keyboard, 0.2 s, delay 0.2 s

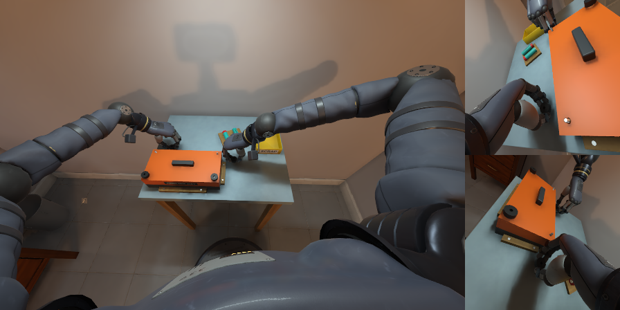R 7 525 350, 4 100 -2, -96 4 29, 16, tips 15 31 124, 24 62 125, 6 62 125, -10 43 56, -22 42 51. L -270 539 425, -3 100 -1, -95 -3 -32, 16, tips 14 -31 124, 24 -63 125, 6 -62 126, -10 -43 56, -22 -42 51. Base. Head -14 55. Camera 564, 0 82 57, 100 0 0

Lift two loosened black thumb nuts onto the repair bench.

R> f7 s1 x15 L> x15
